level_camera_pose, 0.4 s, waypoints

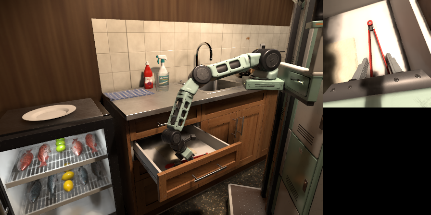R 146 598 839, 51 82 27, 48 0 -88, 52. Camera 617, -1 32 95, 100 3 0
R536649460551582527548500412052

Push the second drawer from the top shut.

R537644460550582528549500413054
